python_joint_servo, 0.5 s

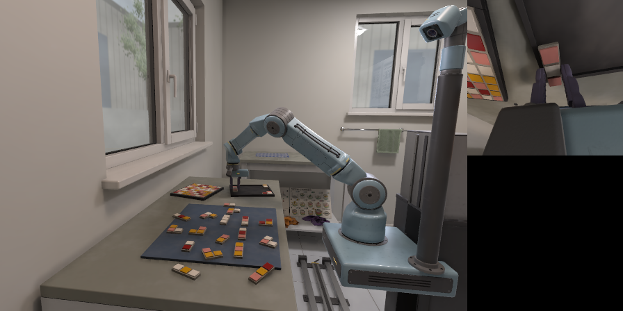R joints 8 49 -34 80 10 70 13, 594 -274 41, 0 0 -100, -98 -18 0, 23. Torso joints 464. Base. Camera 413 978 386, 14 -98 -15, -99 -14 1
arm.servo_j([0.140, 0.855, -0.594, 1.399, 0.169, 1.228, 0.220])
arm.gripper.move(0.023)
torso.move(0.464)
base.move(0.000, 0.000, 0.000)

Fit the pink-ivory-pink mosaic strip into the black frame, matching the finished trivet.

arm.servo_j([0.158, 0.841, -0.570, 1.433, 0.222, 1.170, 0.199])
arm.gripper.move(0.018)
